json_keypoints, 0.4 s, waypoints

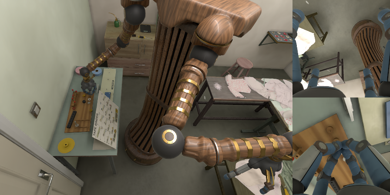R 348 -547 72, 0 0 -100, 32 95 0, 3, tips 0 -10 179, 13 0 180, 1 13 179, -13 1 180. L 219 689 602, 0 0 -100, 94 -34 0, 195, tips 0 110 179, 110 0 179, 0 -110 179, -110 0 179. Base. Camera 734 451 1339, -48 -38 -79, -71 70 10
{"right": {"points": [348.2, -546.9, 192.3, 344.4, -558.4, 72.4, 351.7, -536.2, 72.3], "thumb": [0.0, -9.8, 179.3], "index": [12.8, 0.1, 180.0], "middle": [0.8, 13.2, 179.3], "ring": [-12.6, 1.2, 179.5]}, "left": {"points": [219.3, 689.1, 721.8, 320.4, 652.3, 601.7, 118.0, 725.9, 601.9], "thumb": [0.0, 109.7, 178.8], "index": [109.8, 0.0, 178.8], "middle": [0.0, -109.8, 178.8], "ring": [-109.8, 0.0, 178.8]}, "base": [0.0, 0.0, 0.000]}

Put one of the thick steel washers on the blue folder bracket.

{"right": {"points": [250.0, -488.0, 205.8, 243.2, -494.8, 85.7, 257.1, -480.5, 85.8], "thumb": [0.0, 1.6, 172.7], "index": [-5.0, 0.2, 169.3], "middle": [0.0, -3.3, 169.4], "ring": [3.7, 0.3, 169.9]}, "left": {"points": [218.1, 690.0, 721.6, 319.2, 653.1, 601.6, 116.8, 726.7, 601.7]}, "base": [-0.1, 0.2, 0.000]}
